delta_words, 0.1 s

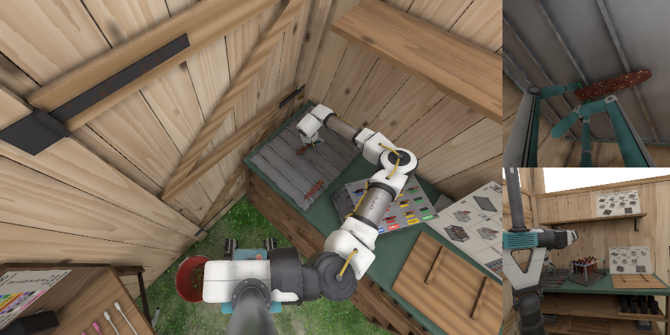R 317 1014 610, 28 92 28, -93 20 30, 52, tips 0 -26 200, -38 -22 122, -23 13 200. Base. Camera 1030, 0 91 41, 100 0 0

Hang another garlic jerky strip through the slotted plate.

R right 0 close 3t500502500i500500500m502498500 B500500500
